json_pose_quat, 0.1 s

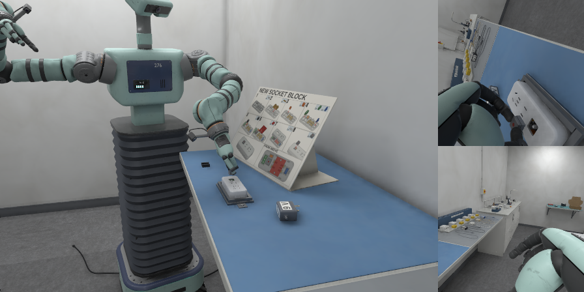R 353 -402 413, 36 60 -72, 93 -33 18, 39, tips 13 4 104, 13 74 105, 6 37 62. L 664 89 54, 7 36 -93, -98 20 0, 5, tips 15 -26 90, 15 -49 92, 5 -38 54. Base. Camera 1389 -300 373, -87 41 -28, 43 90 -1
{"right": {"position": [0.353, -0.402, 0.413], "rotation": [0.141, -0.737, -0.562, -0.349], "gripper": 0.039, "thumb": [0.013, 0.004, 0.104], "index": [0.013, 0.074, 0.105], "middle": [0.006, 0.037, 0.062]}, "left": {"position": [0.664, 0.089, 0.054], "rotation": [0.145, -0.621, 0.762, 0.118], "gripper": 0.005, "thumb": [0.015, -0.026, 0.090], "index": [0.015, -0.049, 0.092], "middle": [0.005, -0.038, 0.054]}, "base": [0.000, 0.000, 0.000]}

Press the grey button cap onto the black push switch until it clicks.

{"right": {"position": [0.353, -0.401, 0.413], "gripper": 0.040, "thumb": [0.013, 0.003, 0.105]}, "left": {"gripper": 0.000, "thumb": [0.015, -0.029, 0.089], "index": [0.016, -0.046, 0.090]}}
